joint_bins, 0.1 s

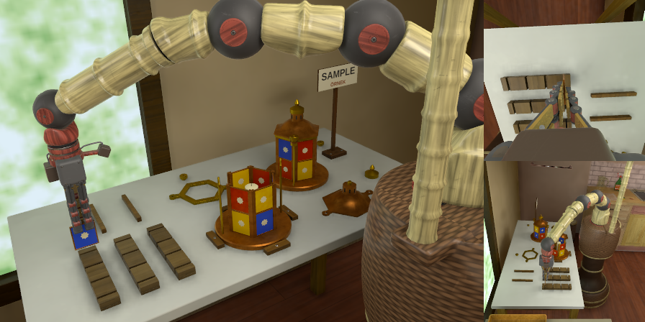R joints -51 60 15 42 -1 62 -37, 546 634 884, 1 0 -100, 100 -2 1, 3. Torso joints 257. Base. Camera -402 743 1444, 78 -45 -43, -52 -86 -5

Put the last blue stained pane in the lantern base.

129 117 132 138 128 125 123 0 128 128 128 128
